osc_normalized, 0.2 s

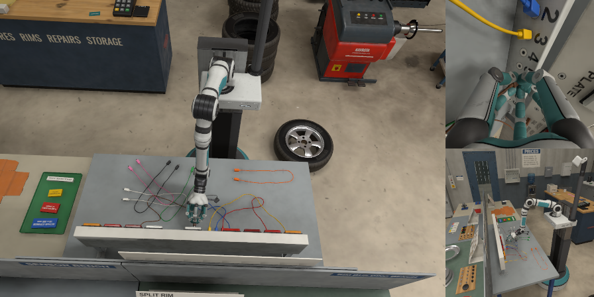R 698 -96 923, 84 -9 -54, 37 -63 68, 5, tips 0 -16 145, 7 -6 141, 4 4 140, -5 9 142, -15 3 144. Base. Camera 1206 4 2393, -55 1 -84, -3 100 4

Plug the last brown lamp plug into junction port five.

[0.000, 0.000, 0.000, 0.000, 0.000, 0.000, 1.00, 0.000, 0.000, 0.000, -0.008, 0.001, -0.003, 0.000, 0.000, 0.000, 0.006, 0.000, -0.003, 0.000, 0.000, 0.000, 0.000, 0.000, 0.000]
